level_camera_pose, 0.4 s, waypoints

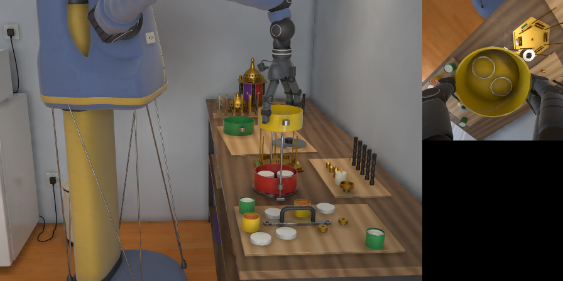R 224 406 1662, 1 100 1, 65 -1 76, 135, tips 0 -79 178, 15 78 179, -15 79 179. Base. Camera 677, 0 29 96, 100 0 0
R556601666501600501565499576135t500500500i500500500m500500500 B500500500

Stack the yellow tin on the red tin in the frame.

R554625667501600501565499576121t500530503i500474503m500474503
